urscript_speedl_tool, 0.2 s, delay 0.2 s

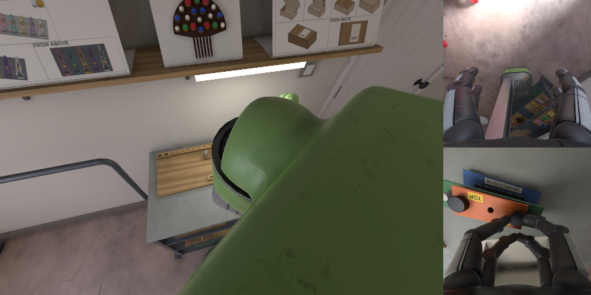R 305 711 632, 0 100 0, 99 0 17, 19, tips 18 -17 145, 18 18 146, -18 4 146, -18 -5 146. L -299 606 -562, 0 100 0, -82 0 58, 126, tips 18 74 147, 18 -74 147, -18 -74 147, -18 74 147. Base. Head -60 52. Camera 1666, 0 78 62, 100 0 0

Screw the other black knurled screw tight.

speedl(in_tool([0.009, -0.037, 0.004, -0.04, 0.00, 2.20]), a=5) # right
rq_move(248) # right
set_thumb([0.000, 0.000, 0.000]) # right
set_index([0.000, 0.000, 0.000]) # right
set_middle([0.000, 0.000, 0.000]) # right
set_ring([0.000, 0.000, 0.000]) # right
speedl(in_tool([0.000, 0.000, 0.000, 0.00, 0.00, 0.00]), a=5) # left
rq_move(0) # left
set_thumb([0.000, 0.000, 0.000]) # left
set_index([0.000, 0.000, 0.000]) # left
set_middle([0.000, 0.000, 0.000]) # left
set_ring([0.000, 0.000, 0.000]) # left
set_base([0.000, 0.000, 0.00])
set_head([0.00, 0.00])
